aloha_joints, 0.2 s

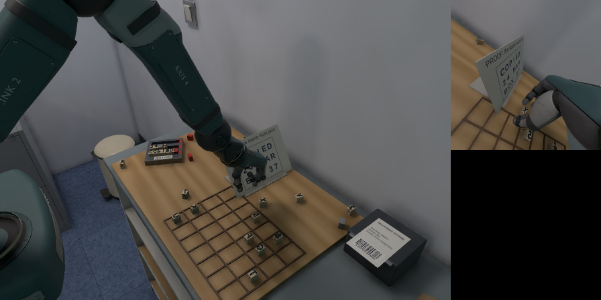R joints -1 41 116 -10 9, 586 28 85, -6 9 -99, 99 -11 -7, 18, tips 15 24 125, 15 69 126, 7 44 74. Torso joints 717. Base. Camera 207 -482 655, 43 69 -58, 82 -57 -6
[-0.015, 0.719, 2.020, -0.175, 0.157, 0.18, 0.015, 0.024, 0.125, 0.015, 0.069, 0.126, 0.007, 0.044, 0.074, 0.717, 0.000, 0.000, 0.000]

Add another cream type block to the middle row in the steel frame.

[0.060, 0.820, 1.821, -0.077, 0.209, 0.19, 0.015, 0.024, 0.125, 0.015, 0.069, 0.126, 0.007, 0.044, 0.073, 0.717, 0.000, 0.000, 0.000]
